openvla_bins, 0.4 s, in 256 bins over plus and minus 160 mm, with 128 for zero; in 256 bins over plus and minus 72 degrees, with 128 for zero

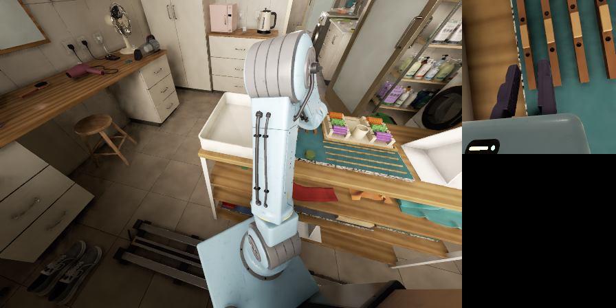R 310 -157 714, 20 -12 97, 97 20 -17, 24. Base. Camera 493, 0 -66 -75

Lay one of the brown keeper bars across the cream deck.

118 130 135 128 128 128 83 128 128 128
